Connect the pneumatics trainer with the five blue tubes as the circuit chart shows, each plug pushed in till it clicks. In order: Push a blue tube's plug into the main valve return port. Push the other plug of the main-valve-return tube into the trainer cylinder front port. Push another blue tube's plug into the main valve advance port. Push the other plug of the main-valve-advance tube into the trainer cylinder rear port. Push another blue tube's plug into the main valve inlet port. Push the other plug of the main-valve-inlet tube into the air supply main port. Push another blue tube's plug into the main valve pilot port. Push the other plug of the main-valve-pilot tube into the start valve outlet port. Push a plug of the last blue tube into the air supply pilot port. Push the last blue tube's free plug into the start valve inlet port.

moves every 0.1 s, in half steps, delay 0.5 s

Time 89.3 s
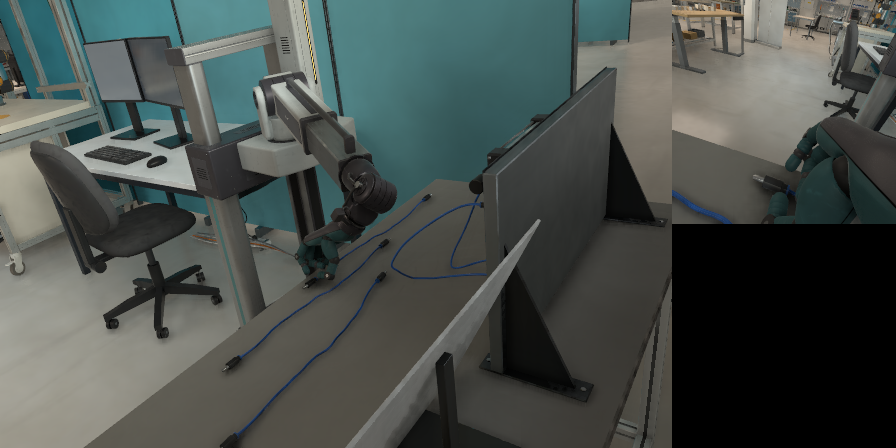C523 R468645504468588465426500567010t517527604i517569605m506536587r492531578l482532571e500600528

R500506500501480498500t500505500i500496500
R500506500498484499500
Ri500496500
R501506498500498500500t499502500i500496500
Rt499502500
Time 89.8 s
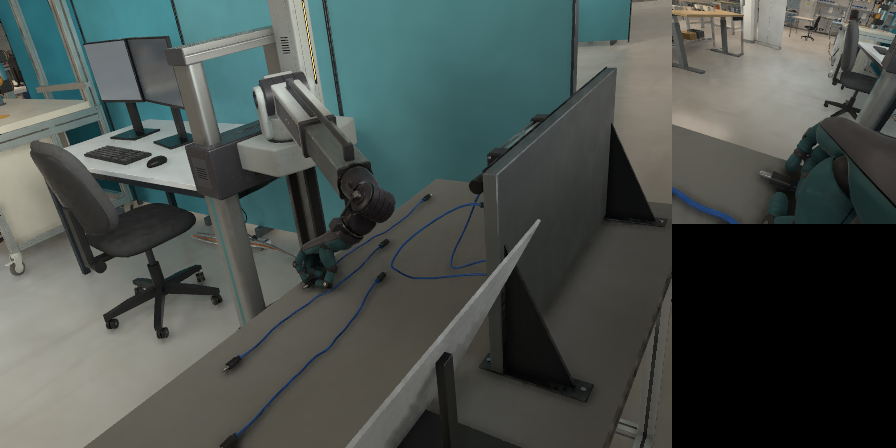C523 R467648504468588465425499567010t518527604i518568605m506536587r492531578l482532571e499602529

Rt499503500i500496500
R501504498t499503501i501496500
Rt499503501i501496500
Rt499501500i500499500r500500499
Rt499503498i500496497m500498496r500499496l501499497
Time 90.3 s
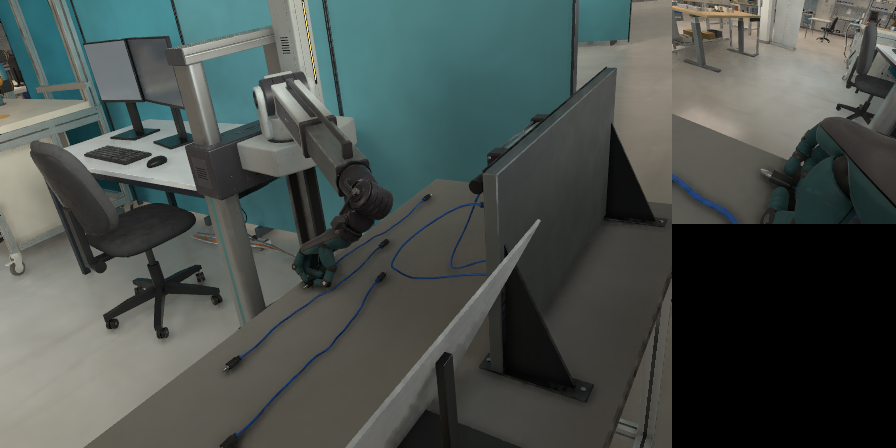C523 R467648504472588462420500559001t519532603i519561604m506536587r492531578l482532571e499602532

Rt500507496i501493495l502499496
Rt500506497i501494496m500498496r500499496
R500498500t500507497i502492496m500498496r500499496l502500496
R500484500500498500500m500498496r500499496l501499496
R501462498502494501500m500499496r500499496l501499496
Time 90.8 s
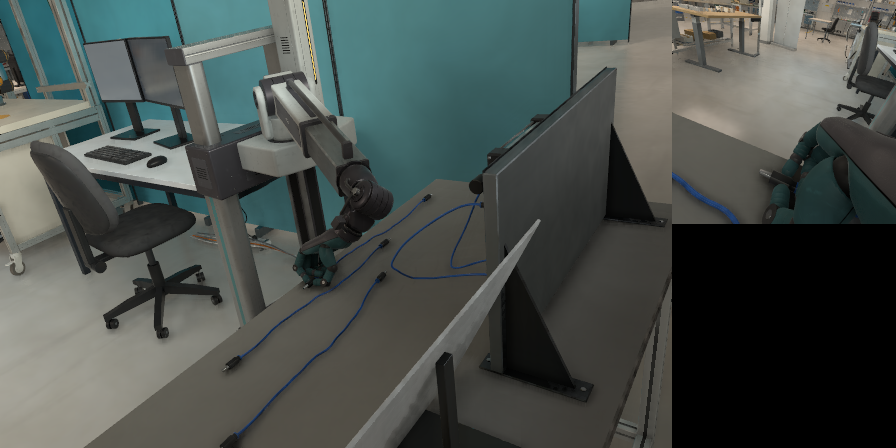C523 R467648504472588462420500559000t519534604i519559604m506536587r492531578l482532570e499602532

R506428499502482504500t500504498i500495497m500499496r500499496l501499496
R510406500502472504500t500502498i500496498m500499496r500499496l501500497
R519396502502466504500i500496498m500499496r500499496
R532404507501464506500t500503498i500495498m500500496r500500496l500501499
R552426517500464507500t500504497i500494496r500500496l500501498
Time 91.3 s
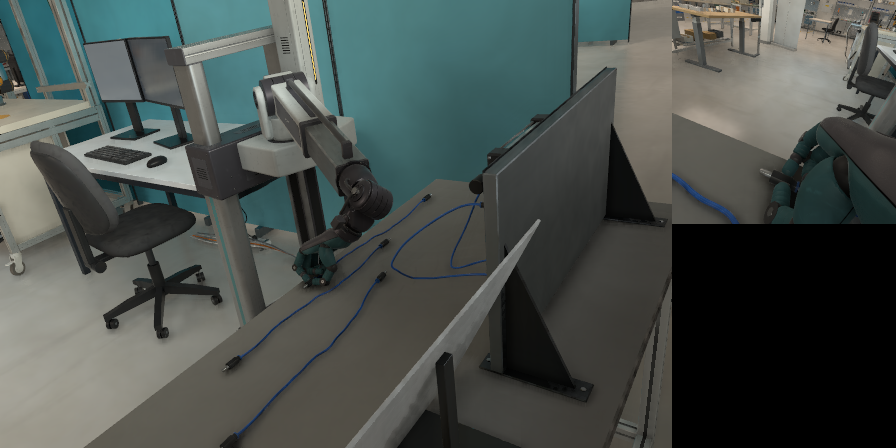C523 R467646503473588462419500558000t518536604i520558604m506533580r492530572l483531564e499598532

R569450531500464507500t500505497i501493496m500500497
R583476542500464507500t500506496i501492495m500500497r500500496
R590492550500466507500i502492495l500500499
R594502551501466506500t501507496
R594502551501466506500
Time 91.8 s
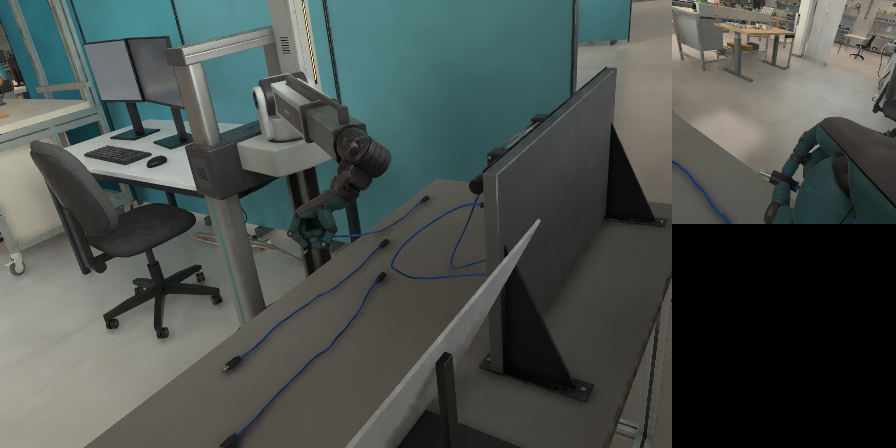C523 R473622504480588457406496535000t518536604i519559604m507532574r492529568l483531559e503579544

R593502549501468506500i501492496m500500499
R594502545501466506500t500506496i500493496
R596506532499464504500i501492496
R595510516499464504500t501507496
R595512496499464504500
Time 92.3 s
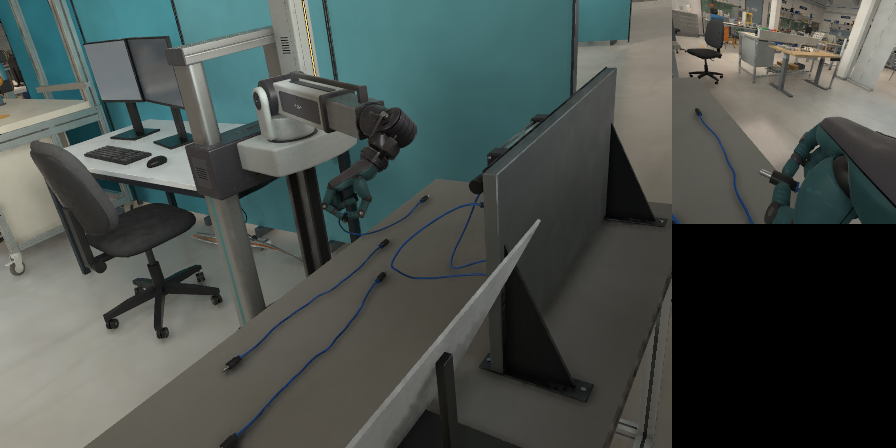C523 R495618516489587453401490504000t518536604i520558604m507532571r492529564l483531557e518579565

R592516477499464504500
R588520459498464503500
R585522446498464503500
R584522438496464505500
R582524434496466505500
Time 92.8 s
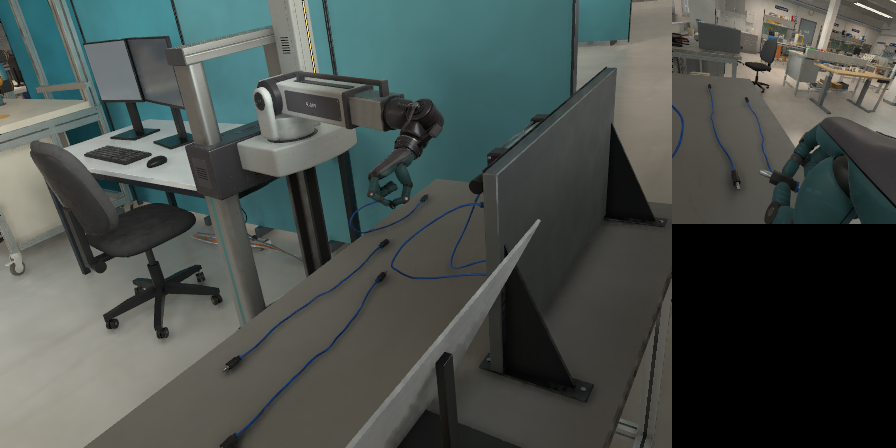C523 R521619524499587450405484473000t518536604i519558604m507532570r492529564l483531556e533581579

R579524434496466502500
R577522433496468502500
R570524433496470502500
R562526434498474503500t500508496i501491495
R546526442497480500500
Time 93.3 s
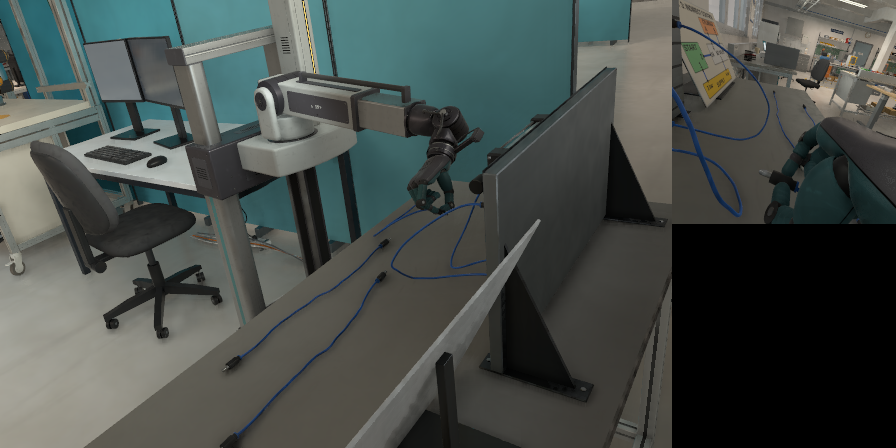C523 R544624512510586450419478445000t519536604i520558604m507532570r492529564l483531556e544588572

R530522450498486499500
R513512470
R501504488
Rt500506496i501493496
Rt500504498i501495498
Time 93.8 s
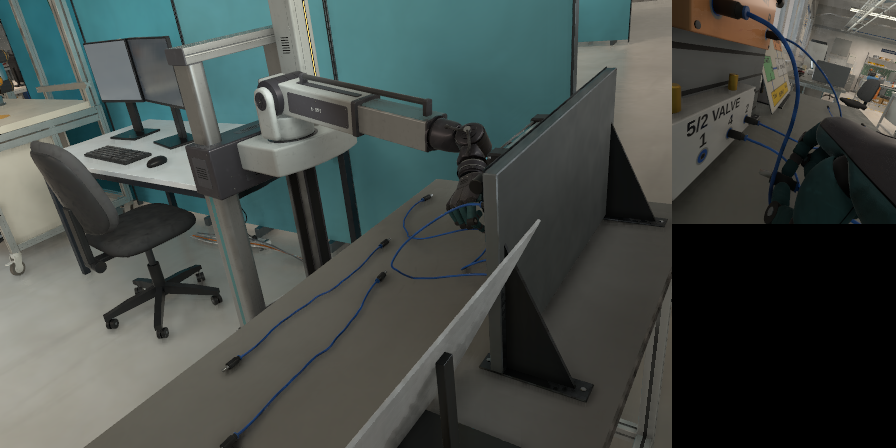C523 R563631496520586453437474427000t518536604i519558604m507532570r492529564l483531556e553594559

Rt500503498m500500502l501500502
Rm500500503r499501500l501500503
R510500490
R524500478m500500502r499501500
R530502473
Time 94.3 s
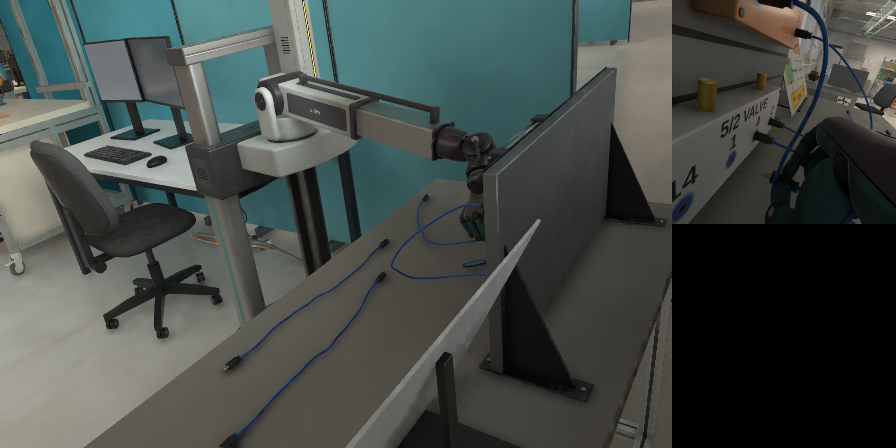C523 R566633491523585453440474424000t518536604i519558604m507532570r492529564l483531556e553596556

R529502474
R522500481
R515498486
R508498493
Rt500504498i501494497m500501501r500500499l501500502
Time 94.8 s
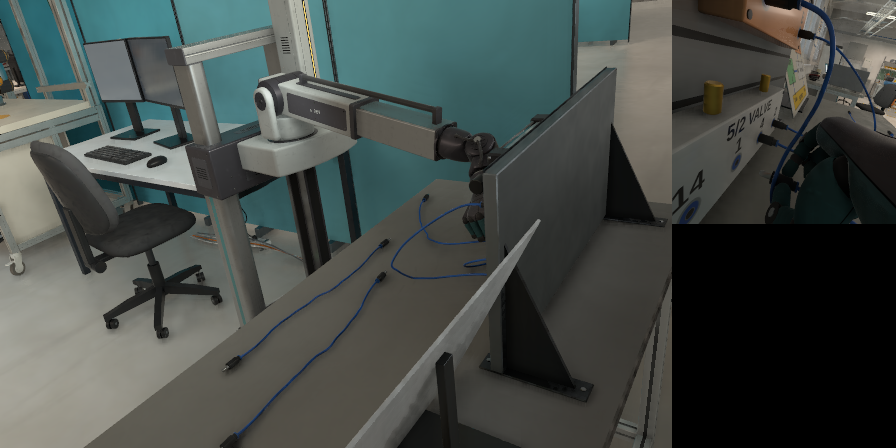C523 R569633488523585453440474424000t518536604i519559605m507532573r492529566l483531558e557596552

Rt501505497i501494496m500501500l501500501
Rt501506497i502493496m500500499r500500497l501500500
Rt501507496i502492495m500500498
Rt502513492i503486491m500499500r500500498l501500501
R502502497t503521486i504480484m500500501
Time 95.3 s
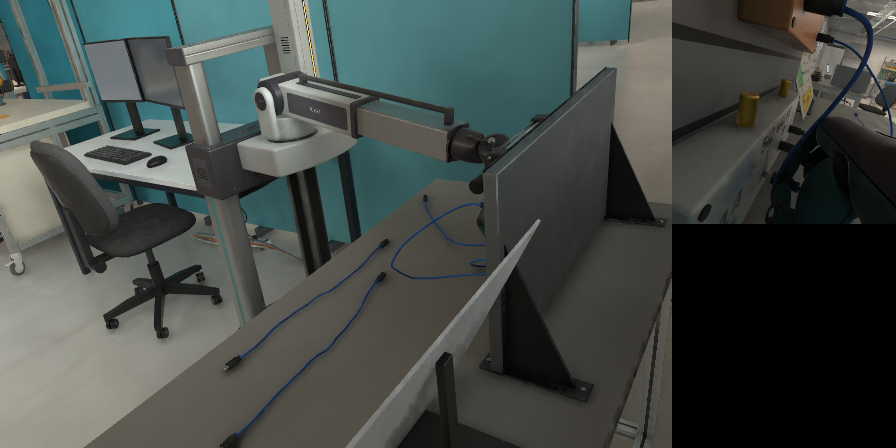C523 R573633484523585453440474424000t517536604i519558605m507532573r492530566l483531558e560596549

R504502495t504524482i505478481m500500499l500500501
R505500494r500500498
R506500495m500500498l500500499
R508502493t504525481l501500499
R508502493m500500499
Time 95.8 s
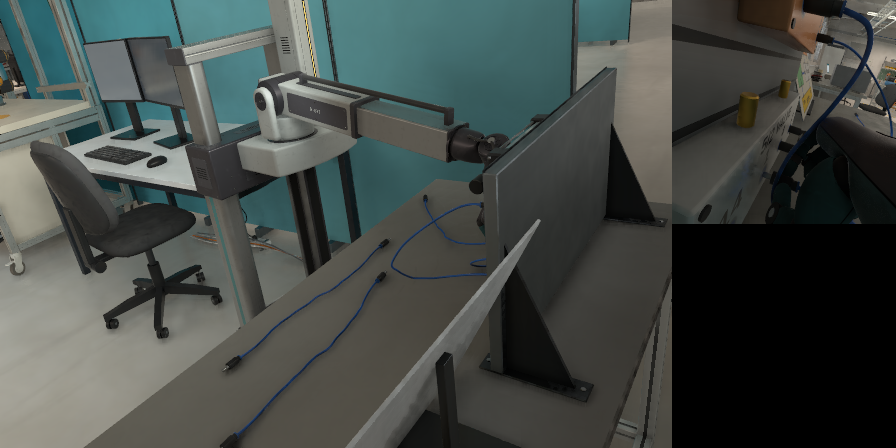C523 R573633484523585453440474424000t517536604i519557604m507532572r492529565l483531558e560596549

R508500493
R510502493
R512502491
R513504490
R514504488
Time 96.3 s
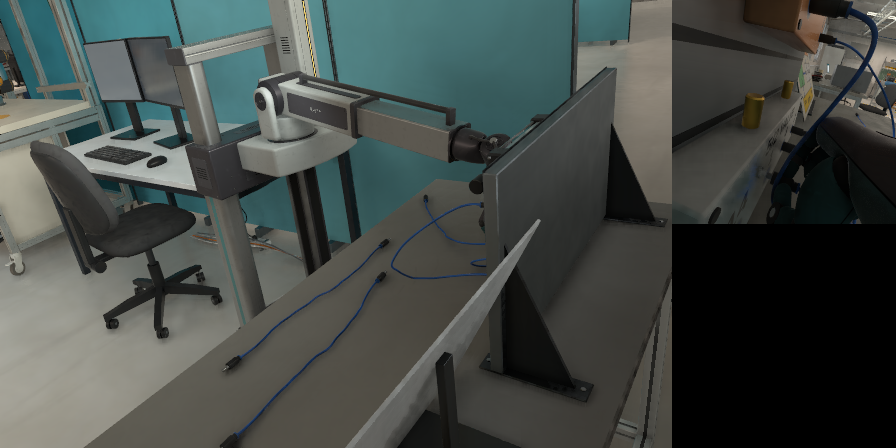C523 R574633484523585453440474425000t516537605i519556603m507532571r492529564l483531557e561596548

R514504488
hold
hold
hold
R504504498
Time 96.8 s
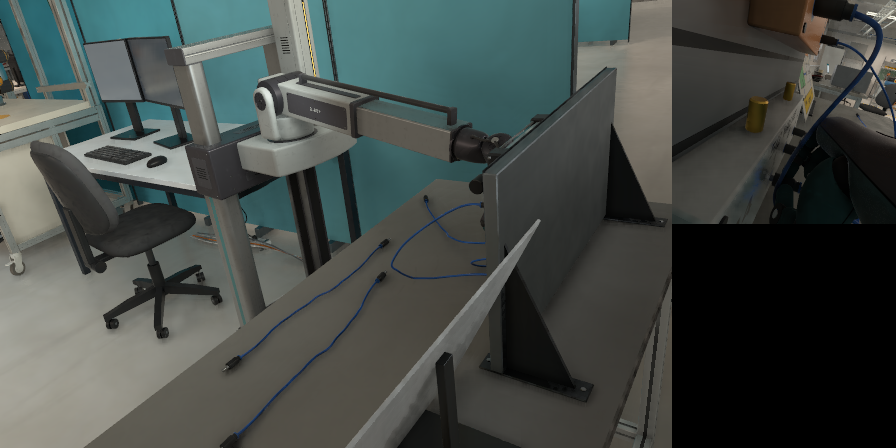C523 R575632483523585453440474425000t515537604i519557603m507533570r492529564l483531557e562596547

R499504502
R496504502
hold
hold
hold
R500500500t504522483i504481485m500500501r499500500l500500501
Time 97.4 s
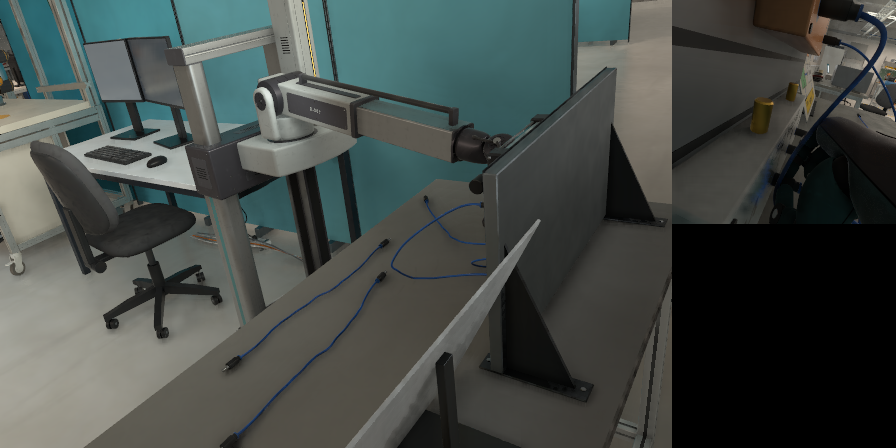C523 R575633483523585453440474425000t515537605i519557603m507533570r492529564l483531557e562596548

R500498500t503512492i502492494m500502505r499500504l500501504
Rt501496498i499506501m500501511r499501507l500501510
Rt500492498i498512502m500502513r499502512l500501508
Rt499489500i497512502m499503511
Rt500491502l500501503
Rt501497501i499502501r500501502l500501505
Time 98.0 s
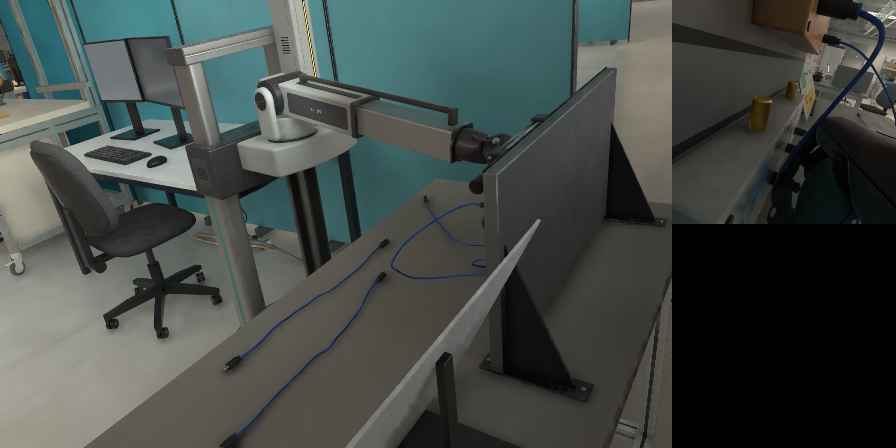C523 R575633483523585453440474425000t517537605i520557603m507533572r492529565l482531558e562596548

Rt501500500
hold
R499498502
R496482512500498500500
R489464524500494500500l500500501
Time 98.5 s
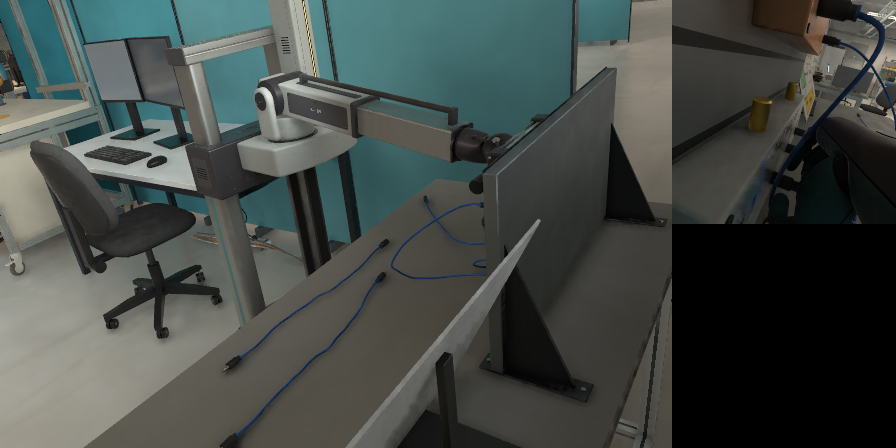C523 R575633483523585453440474424011t517526604i518569605m506537586r491531578l482532568e562596548

R474456545500486500500
R461462563503480500500
R464480565504472498500
R474494558504466498500
R480504553504462501500
R483506552506462502500
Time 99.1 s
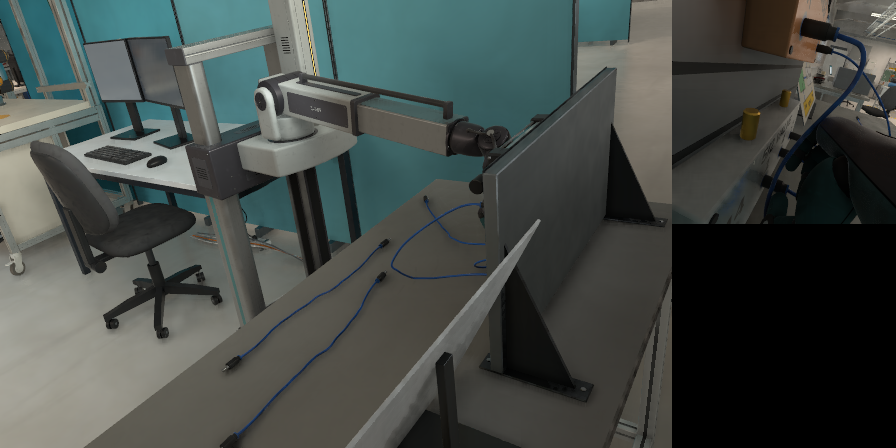C523 R573627488525585454444474422010t518527604i517569606m506536586r491532578l482532570e557590553

R484506551506462502500
R484506551506462502500
R483508550506462502500
R483508550506462499500
R486506549506462499500
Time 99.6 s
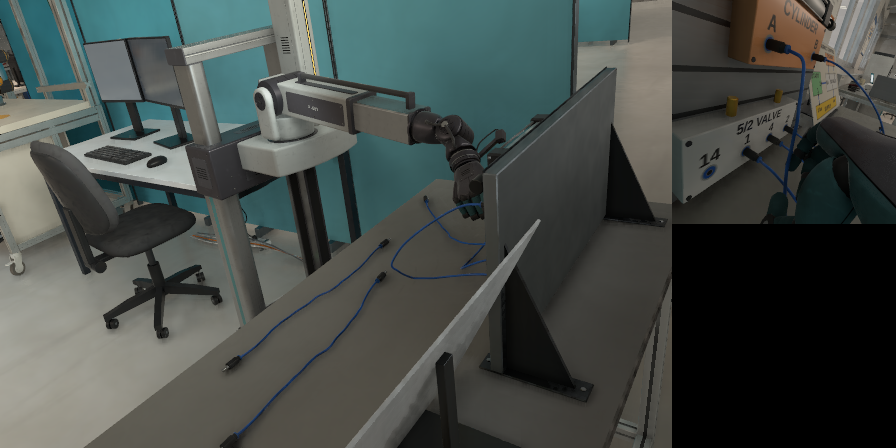C523 R566625505537587467469477408010t518527604i517569606m506536586r491532578l482532570e538587567

R484506551506462502500
R484508551506462502500
R486508549506462502500
R486508549506462502500
R487508550506462502500
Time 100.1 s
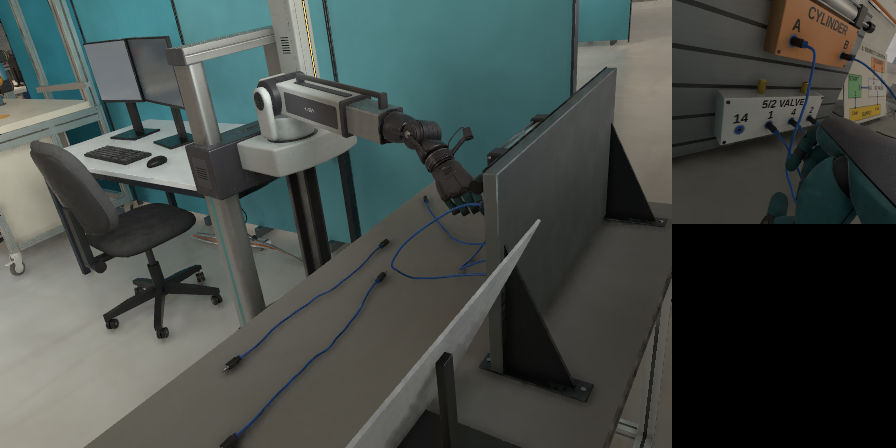C523 R563626519544588484502481402010t518527604i517569606m506536586r491532578l482532570e523587574

R487508550509462502500
R487508550509462502500
R487508550506460502500
R487508550506460502500
R487508550507462500500
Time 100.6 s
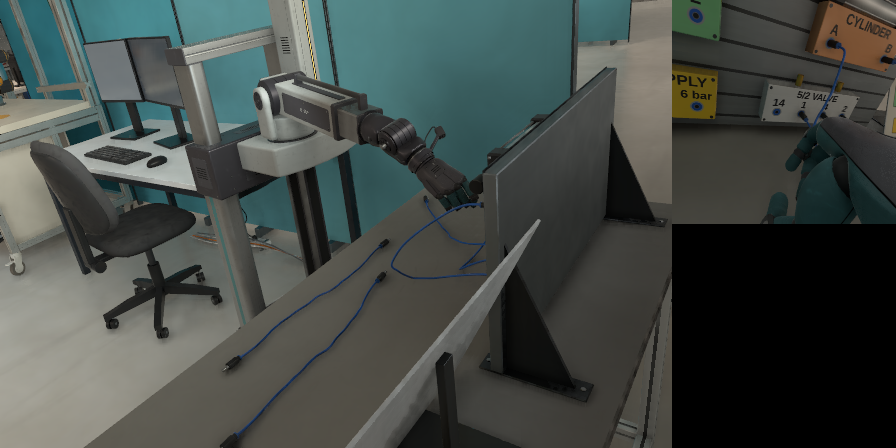C523 R559628533544590503535485408010t518527604i517569606m506536586r491532578l482532570e512587577

R487508550509462502500
R487508550508460503500
R489508552506460502500
R489510552506462502500
R489510552508462503500
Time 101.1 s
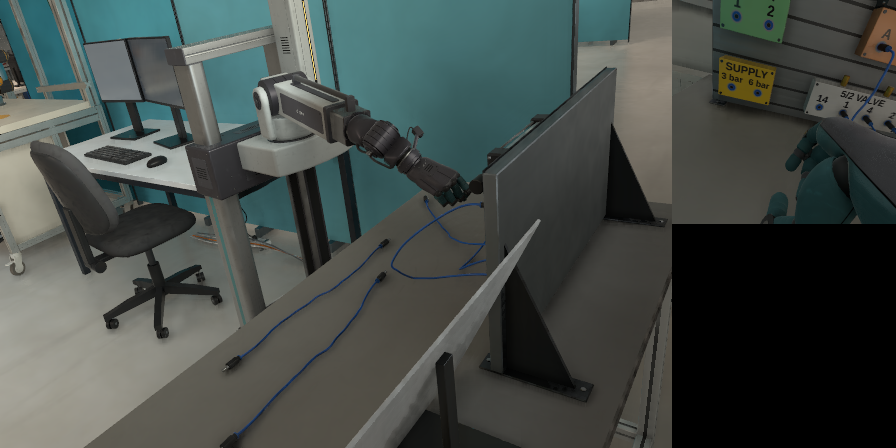C523 R555630548539590521564490424010t518527604i517569606m506536586r491532578l482532570e504587578

R489508552508460503500
R487508550506460505500
R487508550505462504500
R489508552504462505500
R489506552504460505500
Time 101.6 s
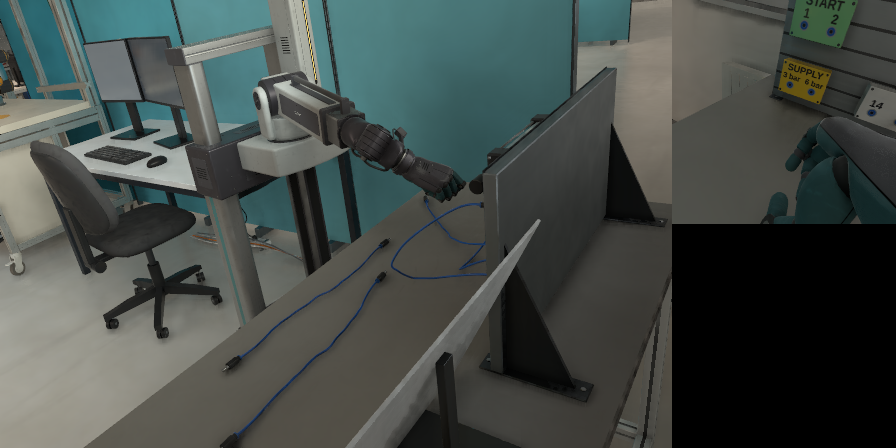C523 R552632563527589536586494450010t518527604i517569606m506536586r491532578l482532570e502588577

R488506549504462505500
R493504530504476505500
hold
hold
hold
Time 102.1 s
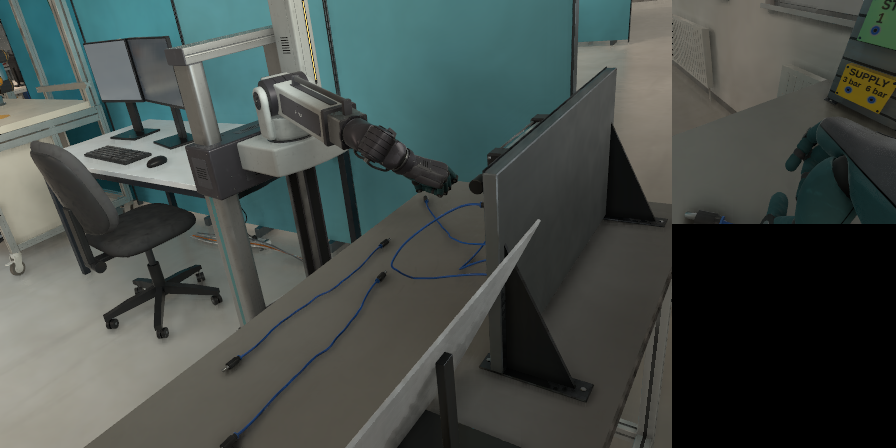C523 R548633577510589545598498482010t518527604i517569606m506536586r491532578l482532570e504589578

hold
R489524524
R478548549500498500500
R482556551
R494552535500498500500
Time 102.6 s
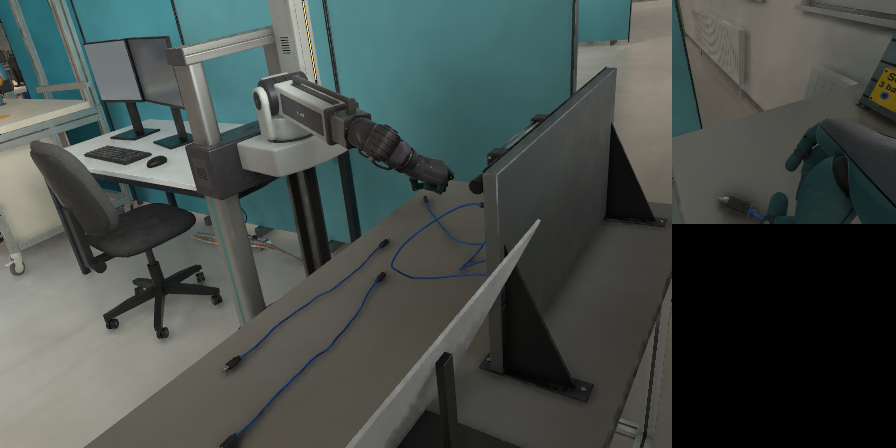C523 R547634581503588547600500492010t518527604i517569606m506536586r491532578l482532570e506589578

R500544520
R500534510
R499520504
hold
hold
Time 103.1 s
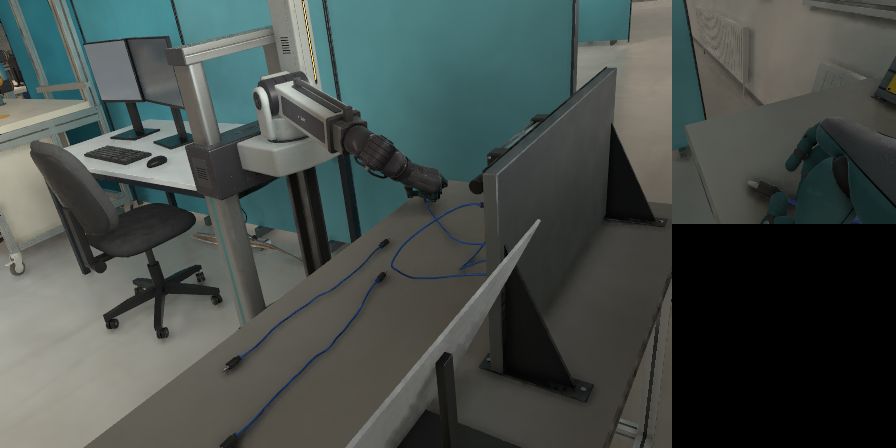C523 R544644590503588547600500493010t518527604i517569606m506536586r491532578l482532570e503597586

Rt500503501i500498501
R500510500t500505501i500497501
hold
Ri500497501
Ri500497501
Ri500497501
Rt498502501i500497501
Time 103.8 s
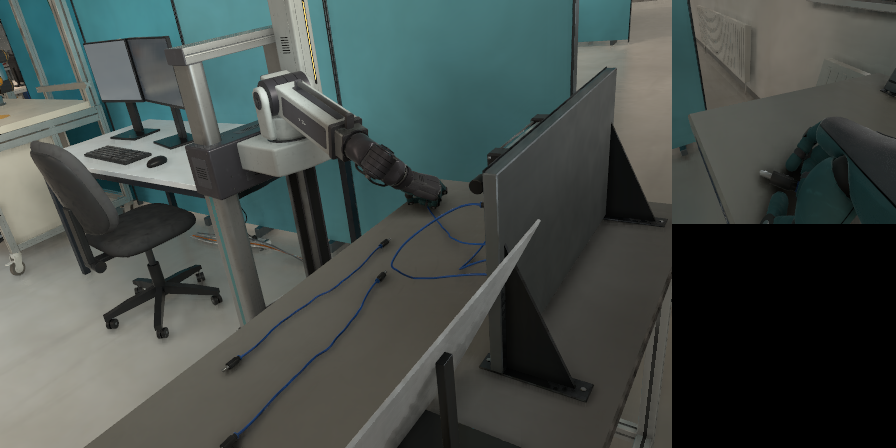C523 R544648592503588547600500494009t518528604i518568604m506536586r491532578l482532570e503600587

Rt498503501i500496501
Ri500496500
Rt498503501i500496500
Rt499500500i500500501
Rt499502499i501497499m500499499r500499498l501500499
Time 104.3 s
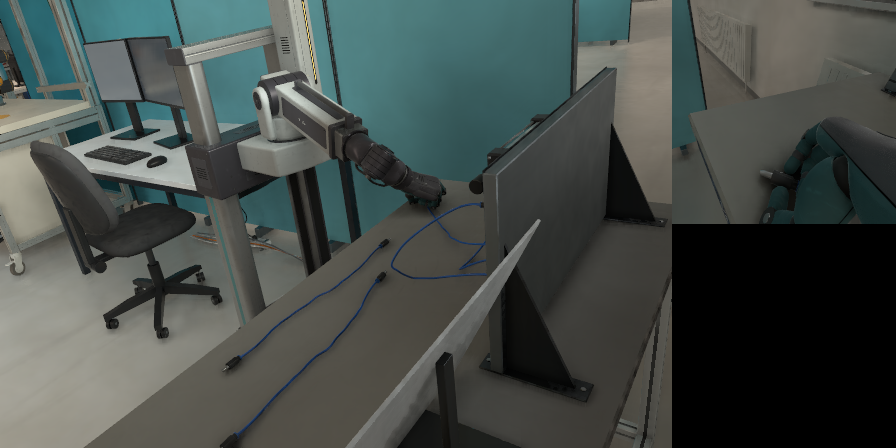C523 R544648592503588547600500494002t519532603i519563604m506536586r491532578l482532570e503600587

Rt499506498i501494497m501498496r500499496l501499496
Rt499508497i501493496
R501504498m500498496r500499496l501499496
R501490498500502500500i501492497m500498496r500499496l502500496
R504474495500508500500m500498496r500499496
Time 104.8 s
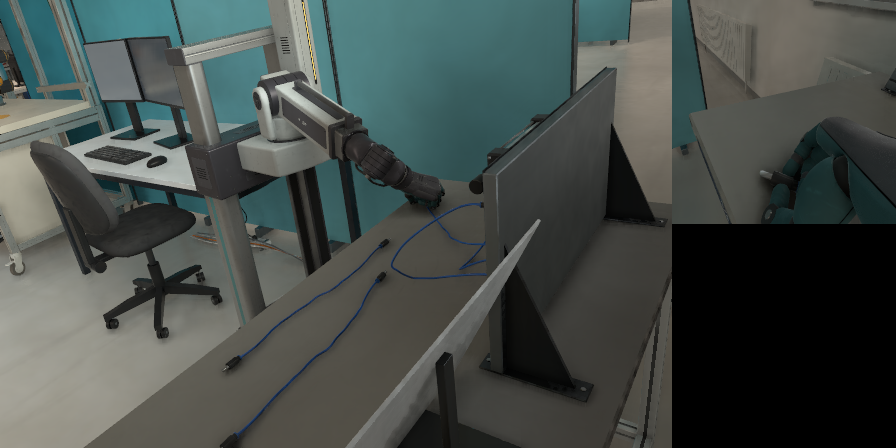C523 R544648592503588547600500494000t519534603i519559603m506536586r491532578l482532570e503600587

R512458477500520497500t499505497i501493497m500499496r500499496l501500496
R524454455499532494500t499503498i501496497m500499496r500499496l500499496
R531462448499538494500t499502498m500499496r500499496
R536474452499538494500t500503498i501495497m500499496r500499496l500500497
R539484454498538496500t500504497i501494497m500499496r500500496
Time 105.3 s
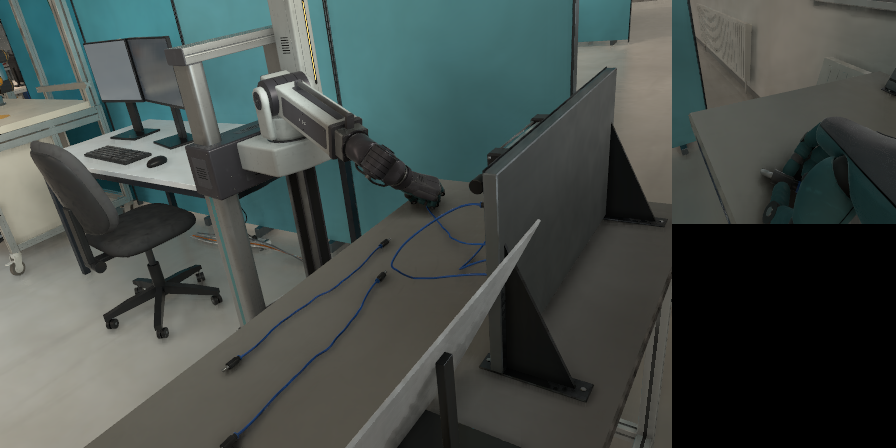C523 R544647592503588547600500493000t519536604i519558604m507534580r491530573l483531564e503598588

R540490457498540496500t500505497i501493497m500500497r500500496
R540494460496540495500i501492496m500500497r500500496
R539496462496538495500t500506496
R540496463496538495500m500501498r500500497
R539496464495540496500
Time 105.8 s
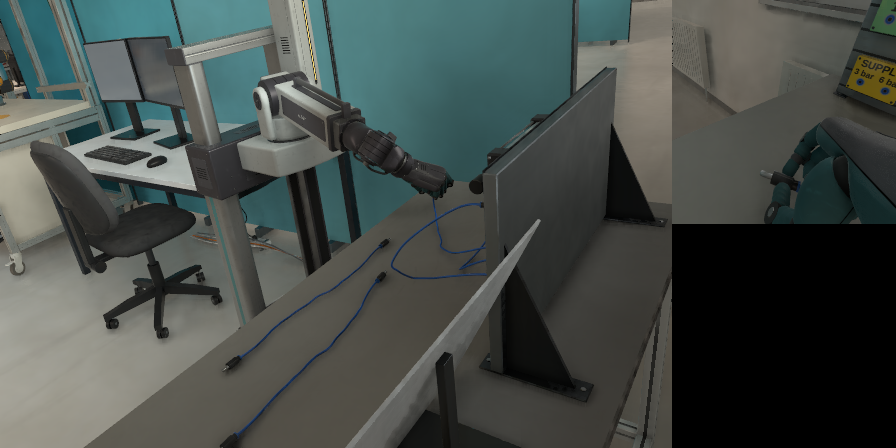C523 R551638581520588543593496464000t518536604i519559604m507532574r492529568l483531558e503592588

R538496469495540496500
R536496472495540496500
R534496475497540498500
R531494478496540499500
R526494482493538500500
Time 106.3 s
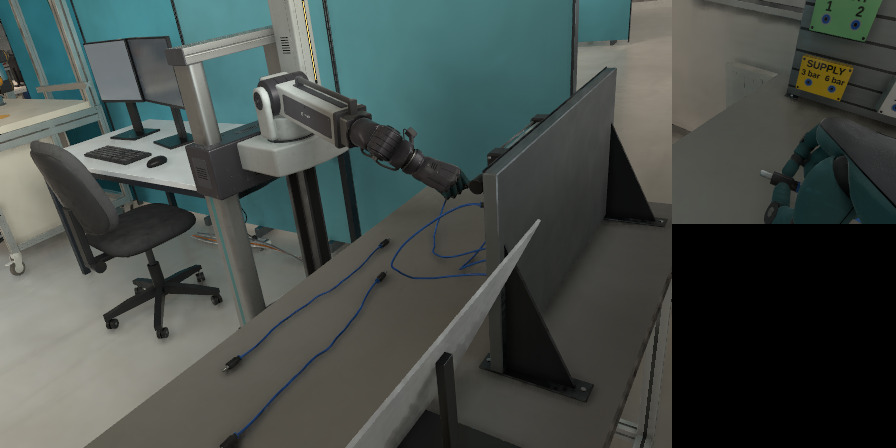C523 R562636570536588531575493435000t518536604i519558604m507532570r492529565l483531557e509592591

R524494485493538500500
R518496489494538498500
R517496490496538499500
R516496489494538501500
R520494483494540501500
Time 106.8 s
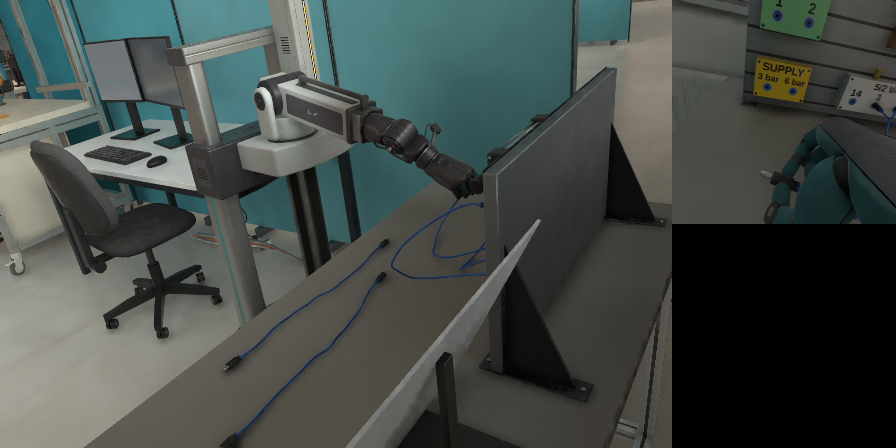C523 R571634563545588514548489413000t518536604i519558604m507533570r492529565l483531557e518591598

R526494475494540501500
R534494468494540501500
R538496463494538501500
R538496463493538500500
R538496463494540501500
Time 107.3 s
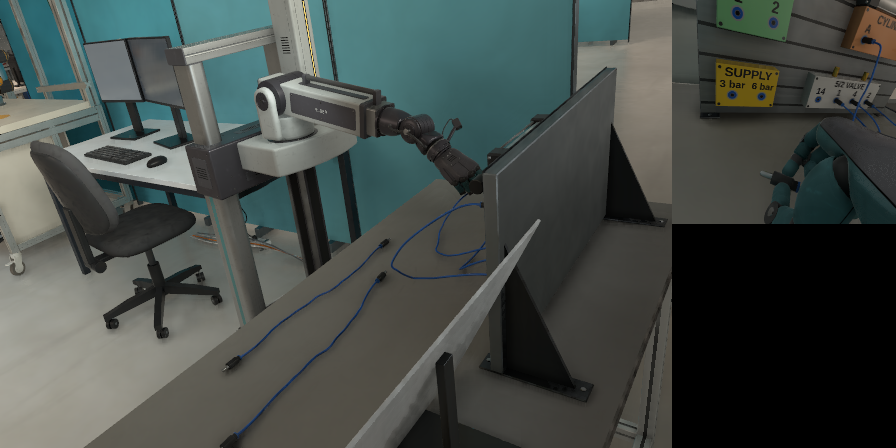C523 R576633559546588494516485403000t518536604i519558604m507533570r492529565l483531557e528591606

R538494463494540501500
R538494463494538501500
R538496463494538501500
R538498459494538501500
R541504456494536501500l501500500
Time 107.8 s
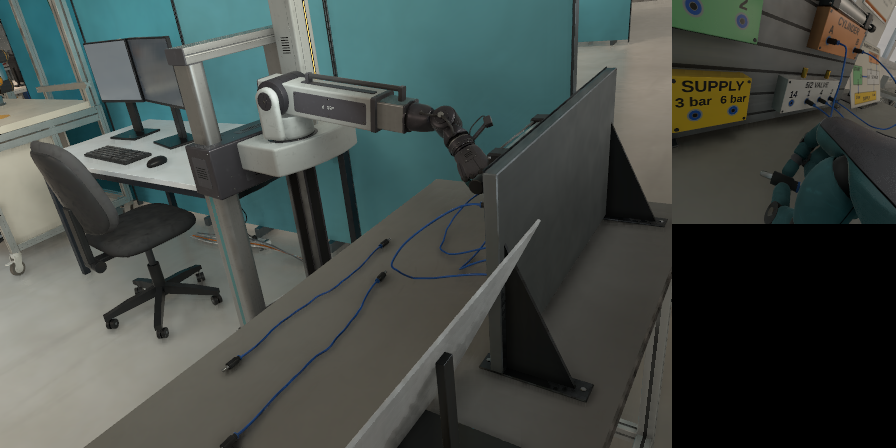C523 R584631550541587474482480404000t518536604i519558604m507533570r492529565l483531557e548592604

R536512452496530502500t501507496i502492495
R530518453497520500500
R517514468500510500500
R505506486500504500500t500504497i500495497
Rt500502498i500497498l500500501
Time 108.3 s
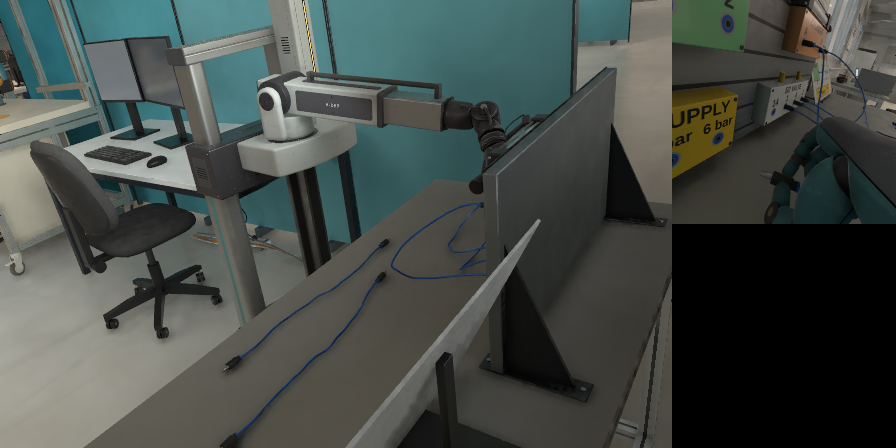C523 R594630540529586458450476417000t518536604i519558604m507533570r492529565l483531557e572593597

Rm500500502r500501499l500500503
Rr500501500
Rm500500503l501500503
R506500492
R520500480
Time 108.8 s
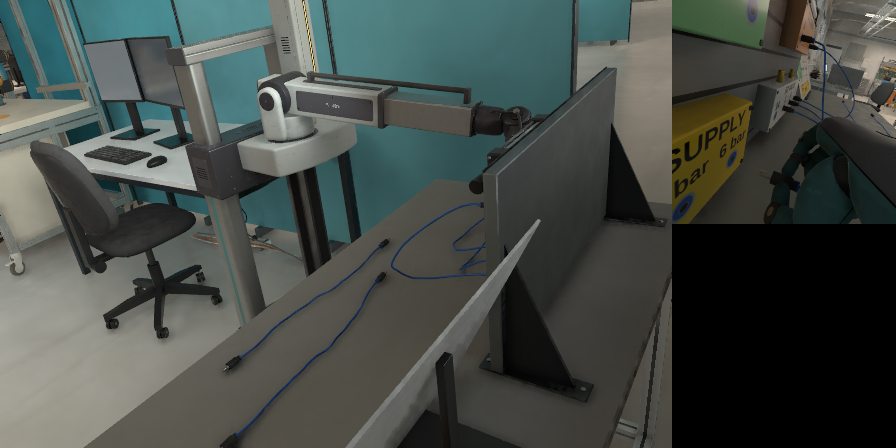C523 R599633532522585453440474424000t519536604i519558604m507533570r492529564l483531556e581596591

R528500473
R530500473
R524500478
R516500485
R509498492
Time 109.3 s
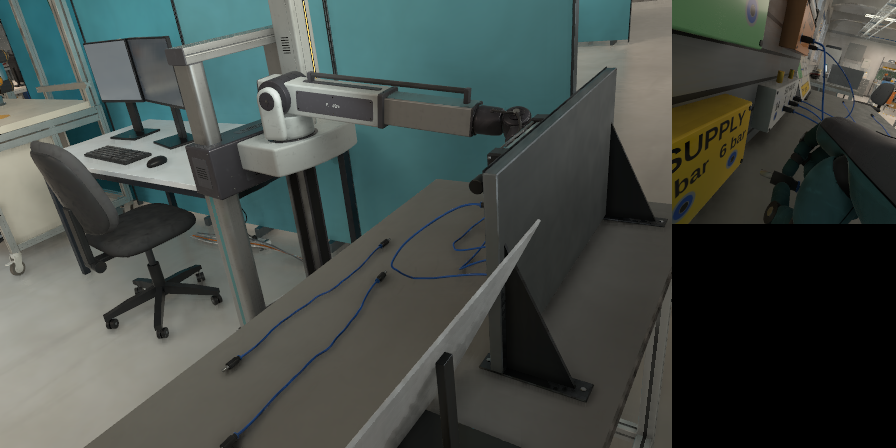C523 R600633531522585453440474424000t519536604i519559604m507533573r492530566l483531558e583596590

R502498497
Rr499500500l501500502
Rt500503498i501495498m500500499r499500499l501500501
Rt500502498i500496498
Rt500505497i501493497m500500501r500500499l501500501
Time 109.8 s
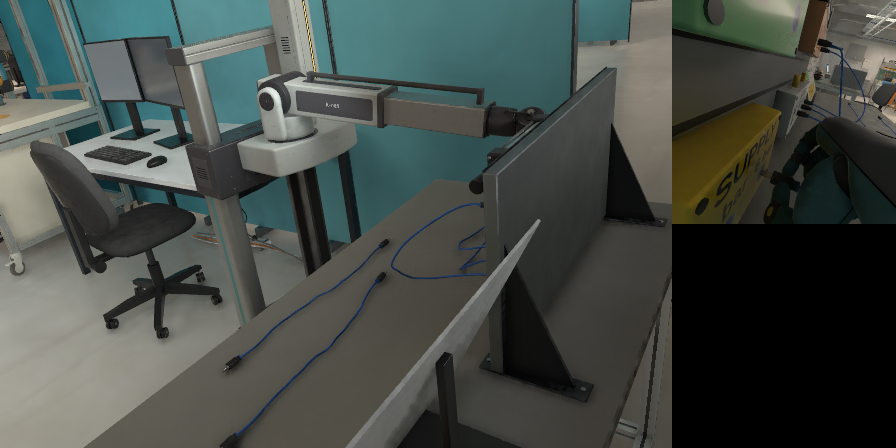C523 R606633526522585453440474424000t519536604i519559604m507533573r492530566l483531558e588596585

R502500497t501508495i502490494m500500501
R504500495t501510494i502489493m500500499r500500497l501500500
R504500495t501511493i502488492m500500498l500500499
R505502494t502514491i503487491
R506502492t502516490i503485490m500500498
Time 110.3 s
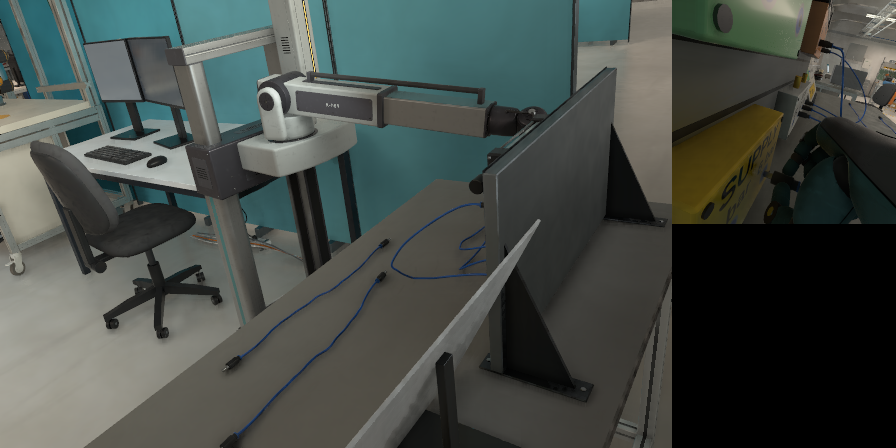C523 R606633526523585453440474424000t519536604i519559604m507533573r492529566l483531559e588596585

R508500493t503518488i502483489
R508500493t503521485i503482487l501500500
R509500492t504523483i504481486
R510502490t504523482r500500498
R513502490
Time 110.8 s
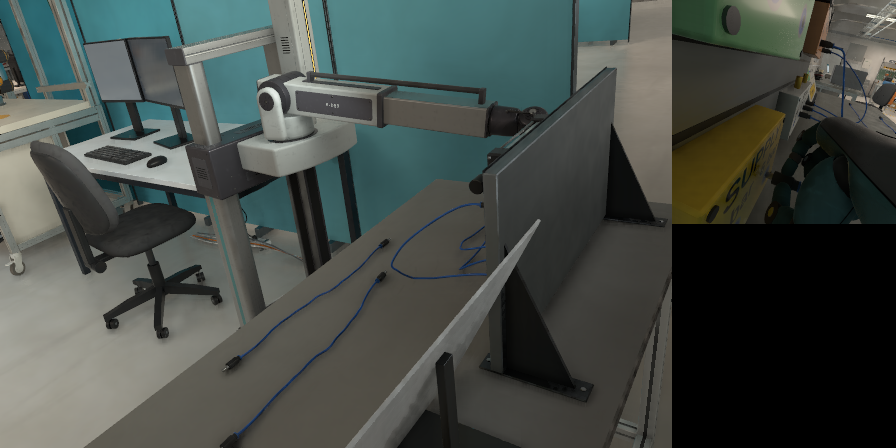C523 R607633525523585453440474424000t518536604i520557602m507533571r492529565l482531557e589596584

R514502488
R514502488
Rt505522483i505480484
hold
hold
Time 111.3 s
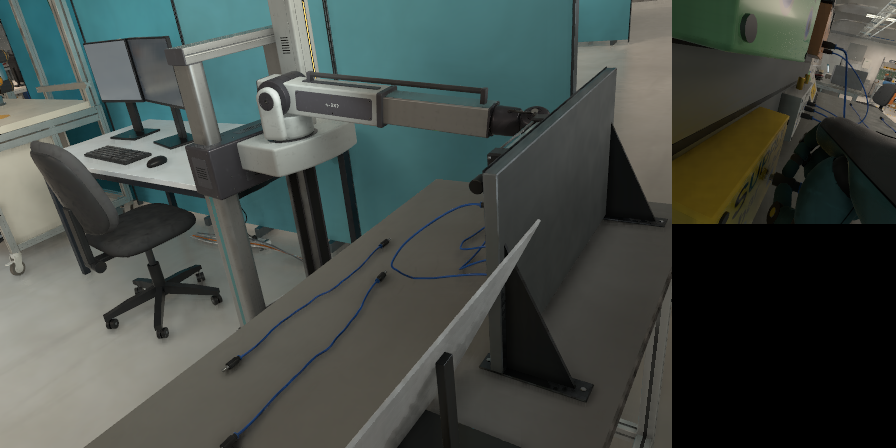C523 R608632524523585453440474425000t516537604i519557602m507533570r492529564l483530557e590596584

R502502497
R496502502
hold
Rt503520484i504482486m500500499l501501500
Rt503521483i505481485
hold
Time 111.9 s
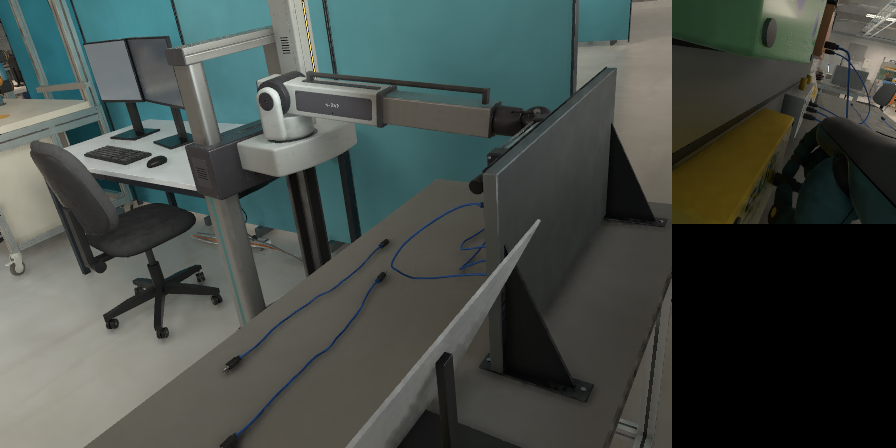C523 R608633524523585453440474424000t516537604i519557603m507533570r492529564l483530557e590596583

Rt502515489i503487491
Rt500505497i501495498r500500499
R498498499t500499500i500501500r500500501l500499500
Rr500500501
Rt500499499r499500500
Rt500499499i500500499r500500499
Rt501497500i500502500l500501500
Rt500493500i499507502m500500504r500500503l500501504
Rt500490500i498511502m500501507r499501507l500500505
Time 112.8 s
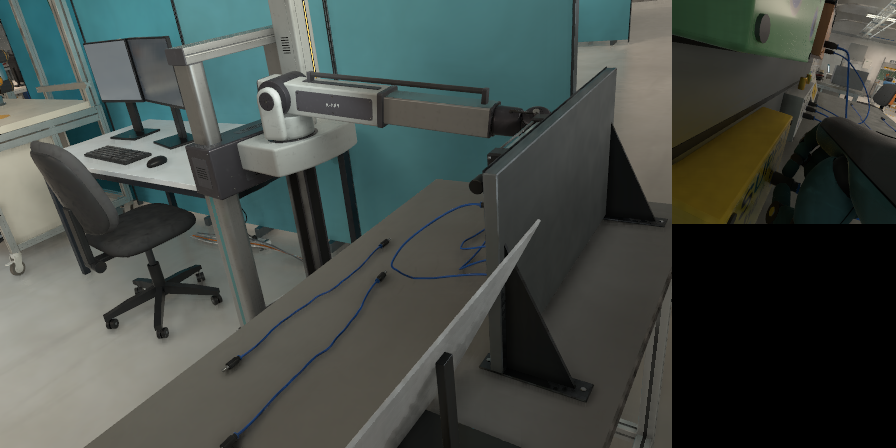C523 R608633524523585453440474424000t518536605i519559603m507533570r493529564l483531556e590596584

Rt500494501i499507502m500501512r499500506l500500509
R498498499t499498499m499502511r500499506l501500507
Rm499503509r500500506l500501507
Rl500501505
Rl500502505
Rt500501500m500501502r499501502l500501502
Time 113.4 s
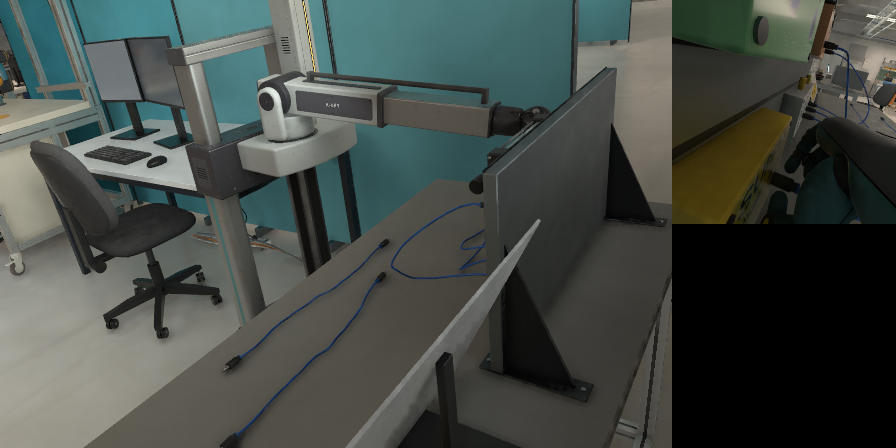C523 R608633524522585453440474424010t518526605i518568605m507533577r492530570l482531561e590596584

R496490505l500501502
R492472517500498500500r500501501
R476458535501492498500r500501501
R452458551503484500500
R428474549504476498500
R414492528504468498500
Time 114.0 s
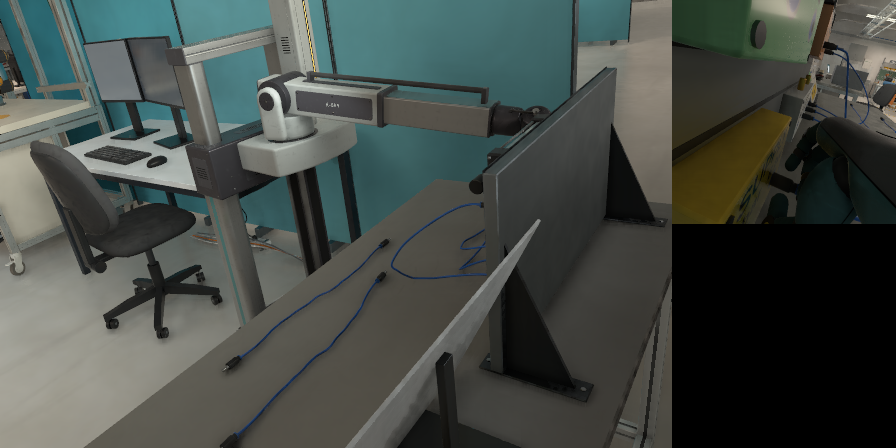C523 R608632524522585453440474424010t517527604i518569605m506536586r491530577l482532569e590595584

R406506512507464498500
R404510505507462498500
R405510504507460498500
R406512502507462498500
R406514499508462499500
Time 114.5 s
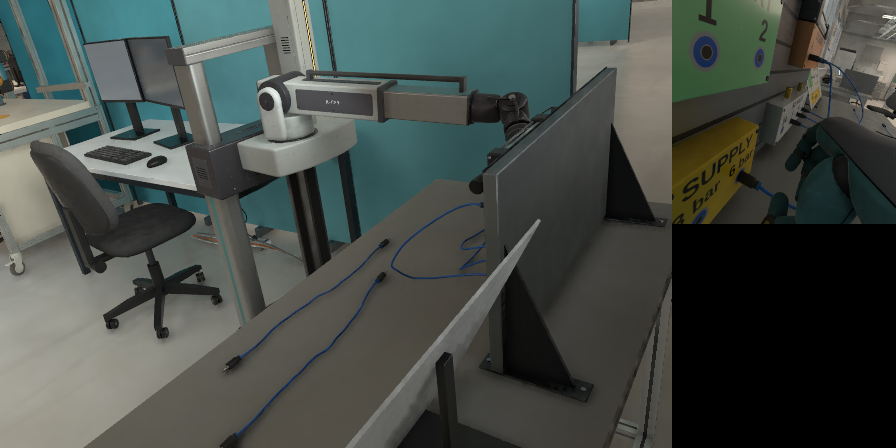C523 R597624535530586458451476416010t517527604i518569605m506536587r491531578l482532570e569587594

R405514497507462500500
R405512494507460500500
R404512491507460500500
R407512488506462502500
R409514485508462503500
